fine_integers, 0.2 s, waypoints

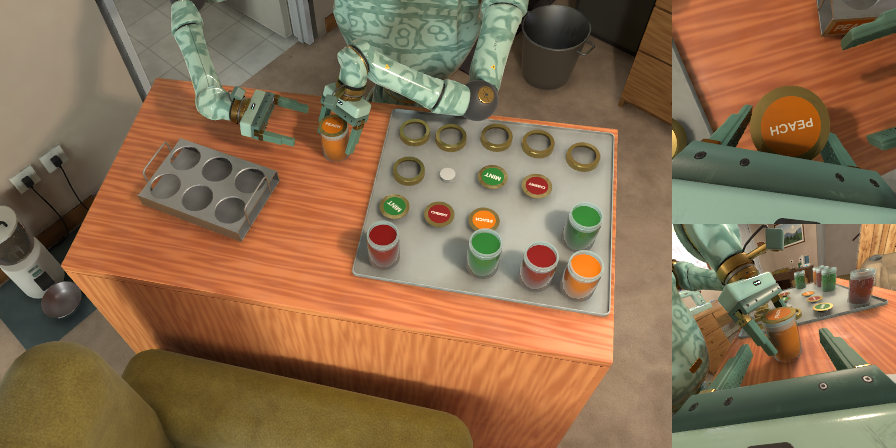R 495 -191 89, 5 99 -14, 100 -5 1, 94. L 490 -100 50, 35 -24 -91, -54 -84 1, 85. Base. Camera 1493 250 1297, -51 -20 -84, -23 97 -9
49485,-19103,8944,-13508,-12921,-11768,9402,48968,-9981,5042,28245,-8306,6166,8539,0,0,0

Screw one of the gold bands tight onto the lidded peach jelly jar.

49485,-19096,8956,-13505,-12921,-11769,9402,48964,-9920,5983,28248,-8301,6188,8539,-11,-1,0
